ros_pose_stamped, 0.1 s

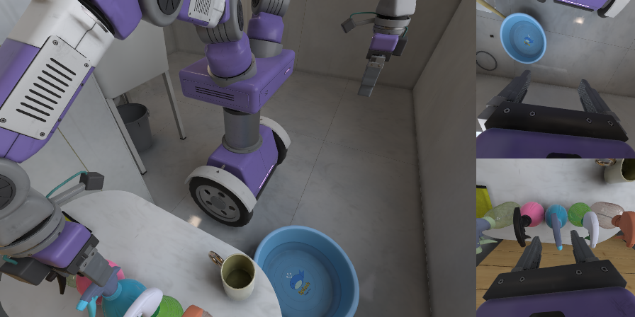R 98 -740 651, 0 0 -100, 96 26 0, 58. L 422 -78 768, 0 0 -100, 0 100 0, 94. Camera 393 -740 1025, -36 64 -68, 88 47 -2
right_pose: {position: {x: 0.0982, y: -0.7398, z: 0.6509}, orientation: {x: -0.606, y: -0.795, z: 0.000, w: 0.000}}
right_gripper: {position: 0.0580}
left_pose: {position: {x: 0.4223, y: -0.0781, z: 0.7675}, orientation: {x: 0.000, y: 1.000, z: 0.000, w: 0.000}}
left_gripper: {position: 0.0940}

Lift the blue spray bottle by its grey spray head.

right_pose: {position: {x: 0.0994, y: -0.7391, z: 0.6228}, orientation: {x: -0.606, y: -0.795, z: 0.000, w: 0.001}}
right_gripper: {position: 0.0500}
left_pose: {position: {x: 0.4224, y: -0.0783, z: 0.7674}, orientation: {x: 0.000, y: 1.000, z: 0.000, w: 0.000}}
